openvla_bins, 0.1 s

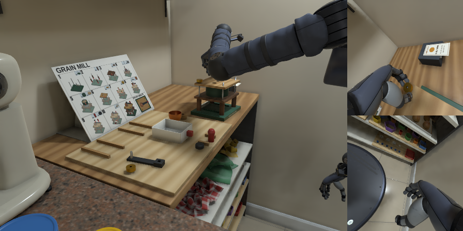R 791 405 1224, 25 97 6, -60 11 79, 60, tips 15 9 125, 21 84 126, 4 85 125, -12 85 122, -28 87 109. L 192 -207 1222, 2 94 35, 34 32 -88, 24, tips 16 -27 124, 24 -68 125, 6 -65 124, -9 -41 58, -22 -40 52. Camera 1308, -1 -94 -35

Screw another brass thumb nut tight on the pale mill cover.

128 128 128 128 128 128 160 128 128 128 128 128 128 128 128 128 128 128 128 128 128 128 128 128 128 127 88 113 62 128 126 127 128 127 128 128 128 128 127 128 130 128 128 129
